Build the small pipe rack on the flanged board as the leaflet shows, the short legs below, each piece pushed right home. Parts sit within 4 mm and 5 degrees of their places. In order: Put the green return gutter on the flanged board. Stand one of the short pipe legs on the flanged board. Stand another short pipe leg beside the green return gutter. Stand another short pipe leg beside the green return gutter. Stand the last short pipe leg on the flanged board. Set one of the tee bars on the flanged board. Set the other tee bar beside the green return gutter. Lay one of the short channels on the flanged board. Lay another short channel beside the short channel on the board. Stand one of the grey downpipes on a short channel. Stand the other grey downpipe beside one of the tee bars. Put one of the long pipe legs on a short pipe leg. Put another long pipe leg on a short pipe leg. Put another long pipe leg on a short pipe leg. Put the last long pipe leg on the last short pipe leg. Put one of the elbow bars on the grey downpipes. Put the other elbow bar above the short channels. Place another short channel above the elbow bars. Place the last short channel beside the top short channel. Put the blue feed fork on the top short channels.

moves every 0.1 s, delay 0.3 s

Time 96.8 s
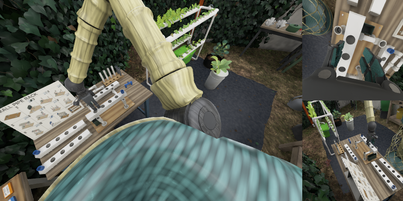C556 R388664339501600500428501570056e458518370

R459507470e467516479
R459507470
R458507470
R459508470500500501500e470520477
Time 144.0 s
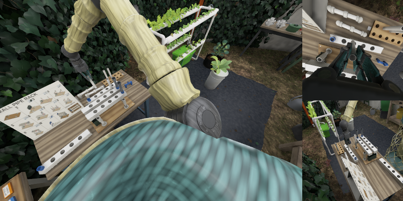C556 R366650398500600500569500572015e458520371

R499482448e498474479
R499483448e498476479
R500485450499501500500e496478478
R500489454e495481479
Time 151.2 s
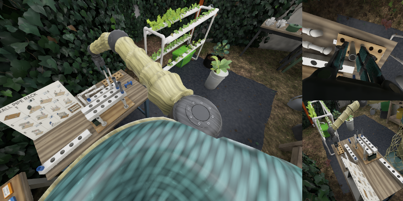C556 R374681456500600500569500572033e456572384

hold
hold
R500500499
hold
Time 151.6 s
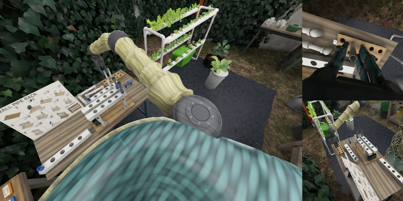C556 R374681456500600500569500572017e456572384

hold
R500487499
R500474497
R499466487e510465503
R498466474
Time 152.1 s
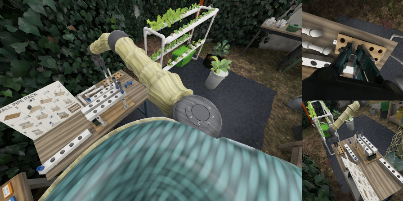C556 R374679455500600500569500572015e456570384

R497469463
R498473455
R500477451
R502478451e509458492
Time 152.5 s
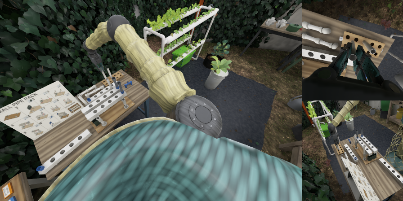C556 R373665446499600501569500572015e460551384

R505479451e510461492
R508480451
R512480452
R515480452
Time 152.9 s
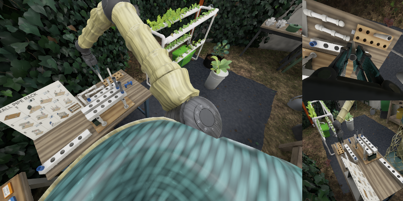C556 R374655422499600501569500572015e465531381

R519480454
R523481455e517465488
R527482458
R531482461
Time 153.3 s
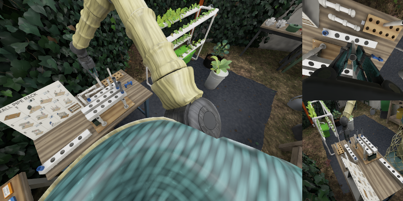C556 R380647404499600501569500572015e469513375

R535482464
R538484467e527470489
R541486470
R544487474
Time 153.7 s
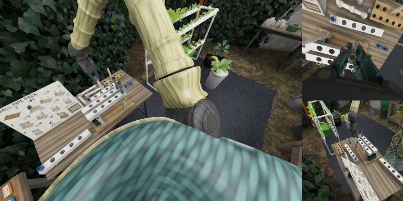C556 R394639387499600501569500572015e478497368

R546489477
R548492479e533479492
R549496482
R549501486
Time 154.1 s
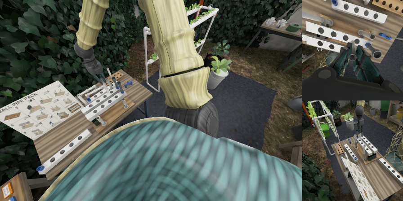C556 R413634375499600501569500572015e491485362

R541510490
R530517493
R516518496
R506514499e494506505
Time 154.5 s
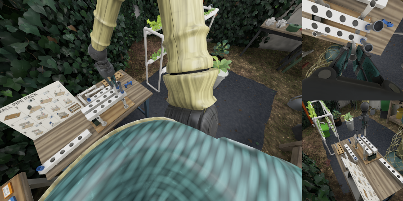C556 R433634369499600500569500572015e502478359

R501509500e496505505
R500504500e497503502
R500501500e498500500
Re499500500
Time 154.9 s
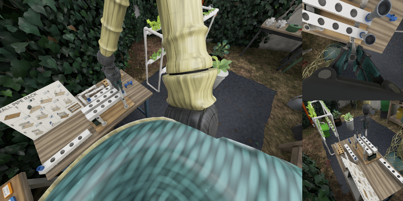C556 R438641368500600500569500572015e500480360

hold
hold
R501509499500500501500
R501519498
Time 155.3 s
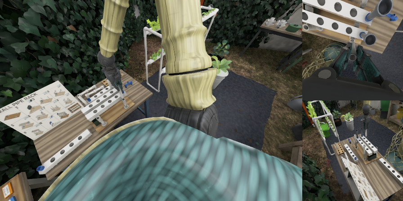C556 R438641368500600500569500572015e499480360

R500521498
R499518499
R500518499
R500517499
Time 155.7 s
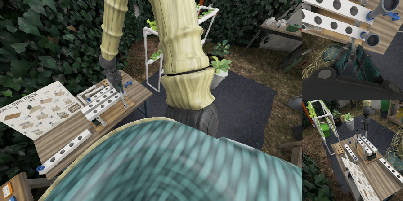C556 R438648367499600500570500572015e493483361

R500511500
hold
hold
R500503500500500500512
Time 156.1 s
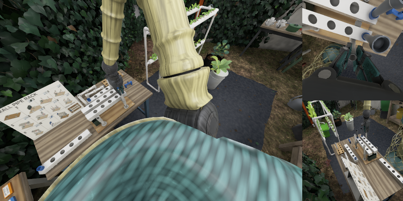C556 R438654367499600500569500572016e487486362

hold
hold
hold
hold
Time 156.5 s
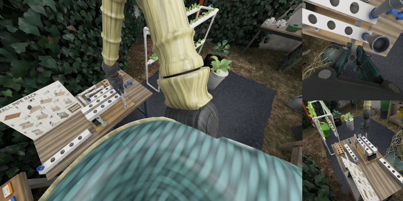C556 R438655367499600500569500572028e486486361

hold
hold
hold
hold
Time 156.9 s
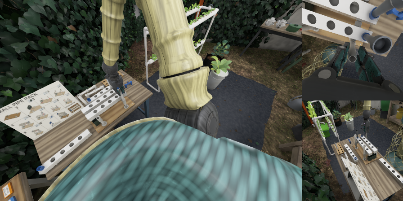C556 R438654367499600500569500572028e486486361

R500486499
R500470501e531486499
R498458505e544484500
R494456512e545487501
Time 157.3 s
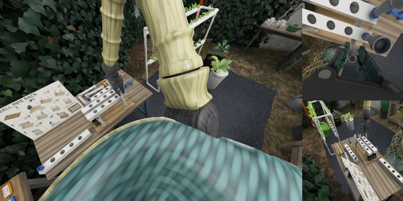C556 R438651367499600500569500572028e488485361

R484465526e533499508
R476479539500500500505e518511517
R472491546e504519521
R472499548e495523522
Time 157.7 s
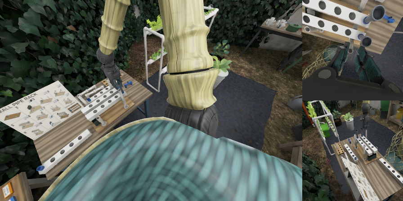C556 R434635374499600501569501572028e505480362

R473503547500500500500e490526521
R473505547e486527520
R472508546e484528519
R472510546501500500500e482530518
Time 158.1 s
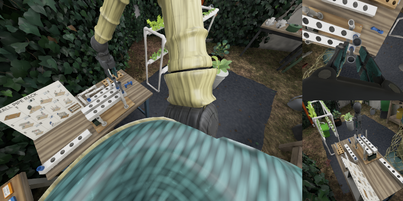C556 R423633394499600500569501572033e505490371

R473512547e480531517
R473512546e479532516
R473513546e477533514
R473514545e476536513
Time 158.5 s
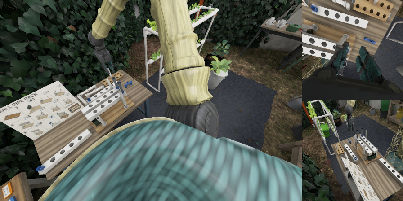C556 R411637414500600499569500572033e498503380

R472515545e474538512
R473517545e472540510
R474519544e470544509
R474521543501500500500e470548506
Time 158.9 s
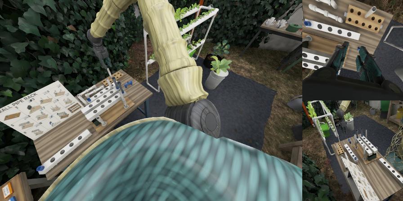C556 R398644437500600499569501572033e487519386

R474524542e468554504
R475528539
R480531531
R486532521
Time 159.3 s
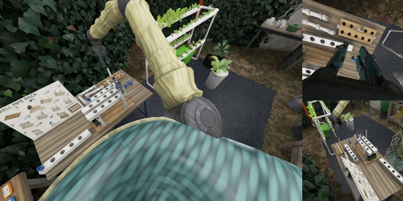C556 R388652454500600499569501572033e474541389

R492526511
R496518503
R498509500
R500505499
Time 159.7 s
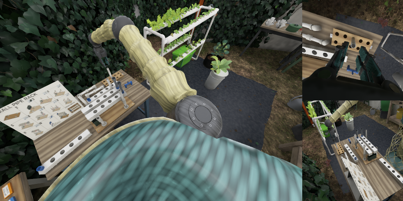C556 R382666464500600499569500572033e463562387

R500502499
hold
hold
R500508499
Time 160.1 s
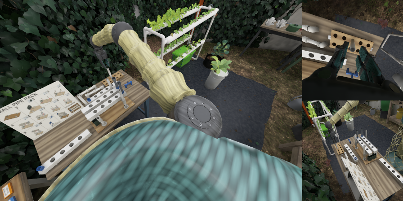C556 R382668464500600500569500572033e462564388

R501516499
R501522499
R500521500
R500520499
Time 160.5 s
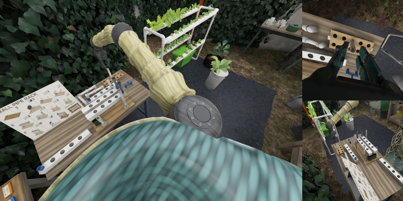C556 R382673464500600500569500572033e462567387

R499514499
R500508499
hold
hold
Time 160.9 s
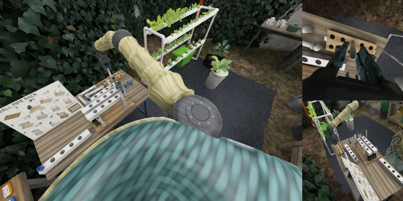C556 R382681464500600500569500572033e460573387

R500499499500500500467
hold
hold
hold
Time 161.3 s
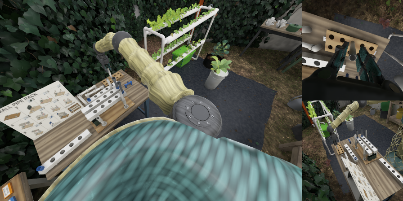C556 R382681464500600500569500572032e460574387

hold
hold
R500486499
R500472497
R501463487
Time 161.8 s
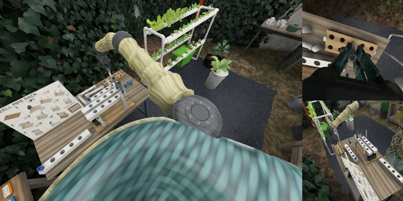C556 R382681464500600500569500572015e460574387

R503463473e518448504
R504465462e521443502
R504471453
R505475450
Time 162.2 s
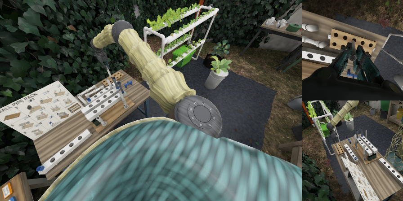C556 R383668459500600500570500572015e465556388

R505477449
R505479448
R505480447e509462488
R505481447
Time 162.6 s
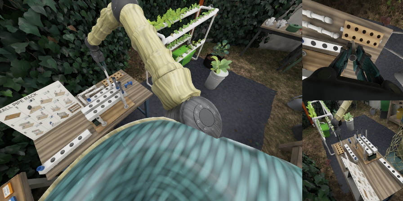C556 R385656438499600501569500572015e472533385

R505482447
R504482447
R504482446
R505482446e503469481
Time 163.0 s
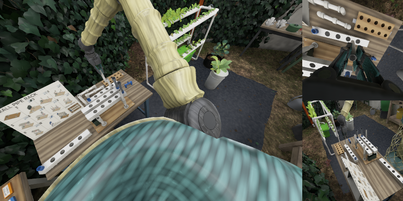C556 R388647412500600501569500572015e475516379

R505483447
R504484447
R504484446
R504484446e499474476
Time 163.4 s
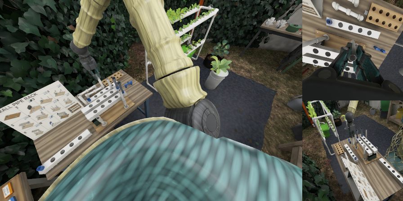C556 R390640392500600501569500572015e476501370

R504485446e499476476
R505487446e497477474
R505489446e496478473
R504491445e494480472
